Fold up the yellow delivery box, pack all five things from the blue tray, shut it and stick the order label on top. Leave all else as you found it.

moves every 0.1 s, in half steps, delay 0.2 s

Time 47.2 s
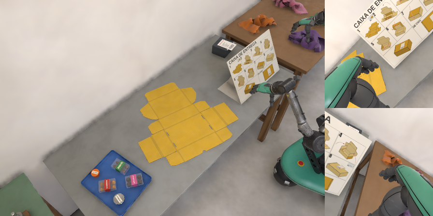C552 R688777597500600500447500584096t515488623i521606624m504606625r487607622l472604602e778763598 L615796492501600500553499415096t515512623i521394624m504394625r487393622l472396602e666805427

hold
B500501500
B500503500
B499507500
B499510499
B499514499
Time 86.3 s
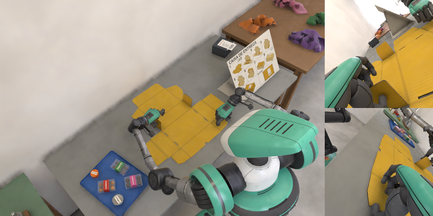C552 R564846488489599492421486440029t516516607i516578608m506544574r490540566l479539559e649800455 L473835490529589534441545432029t517484607i516422607m506457573r490460566l478461560e477805384

R494502498 Lm500501499r500501503
R489502491t500499500
R489502485498502499500 Lt499497498
R490502481498504499500
R494504476500506500500 Lm501501499
R498502472500508500500
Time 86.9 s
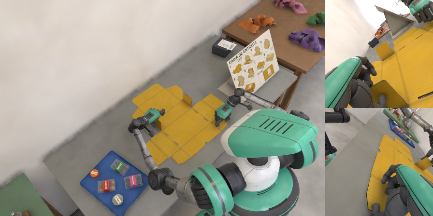C552 R562846486489599492421487441030t516516607i516578608m506544574r490540566l479539559e649800455 L473835490528589534441545433029t517484607i516422607m506457574r490460566l478461560e477805384

R499502470500510500500
R496502471499510502500
R496502471499510502500 Lt499498498m500501500r501501502
R497502469500510500500
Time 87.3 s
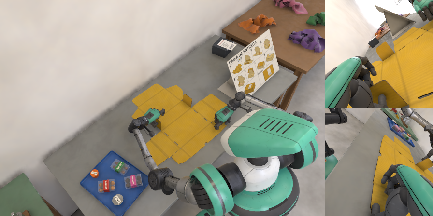C552 R562846481489599493418487444030t515516607i516578608m506544574r490540566l479539559e653801453 L473835490529589534441545433029t516483607i516422607m507457574r490460566l478461560e477805384

R497502469500510500500 Lt498498498
R493502471499510502500 Lm499501500r500501501
R493502471499510502500
R495502472500508500500
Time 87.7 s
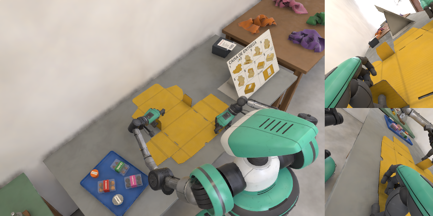C552 R561846473488599494414487451030t516516607i516578608m506544574r490540566l479539559e658800450 L473835490529589534441545433028t516483607i516422607m507457574r491460567l478461560e477805384

Lt499499499
R498500496 Lr500501500
hold
Lm500500499
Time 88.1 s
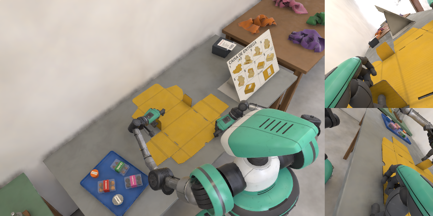C552 R560847468487599495411486456030t516516607i516578608m506544574r490540566l479539559e661800448 L473835490529589534441545433028t516483606i516422607m506457574r490460567l478461560e477805384

R500500503 L500510500t499500499
R500488503 L498500499
R500476503 L495486496m501500500r500501499
R502476510498498499500 L489468488
R506482518500494500500 L483454477500500500500t500501500m500500501
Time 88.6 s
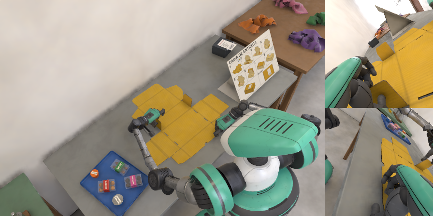C552 R560846468487599494411486456030t516516607i516578608m506544574r490540566l479539559e661800448 L473835490529590534441545432028t515483607i516422607m506457574r490460567l478461560e476805384

R507490529500492500500 L488458453493502505500t501501500r500499500
R507498538500490500500 L494470427487502510500
R506502539498490499500 L506488403483502514500t501501500
R505502541500490500500 L522502390481504516500
